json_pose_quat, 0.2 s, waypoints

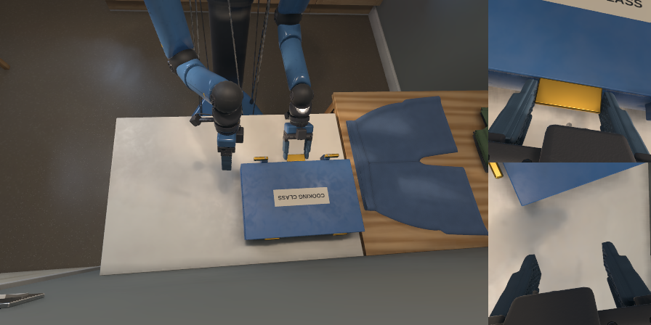R 493 -32 222, 35 0 -94, 93 -9 35, 70. L 448 229 85, 72 1 -69, 1 -100 0, 70. Base. Camera 751 -48 947, -31 9 -95, 6 100 7
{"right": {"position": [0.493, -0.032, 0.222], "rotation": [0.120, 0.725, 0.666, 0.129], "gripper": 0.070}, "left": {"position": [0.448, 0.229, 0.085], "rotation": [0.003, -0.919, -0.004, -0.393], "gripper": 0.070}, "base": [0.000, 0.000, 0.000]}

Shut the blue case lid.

{"right": {"gripper": 0.062}, "left": {"rotation": [0.004, -0.920, -0.003, -0.392], "gripper": 0.084}}
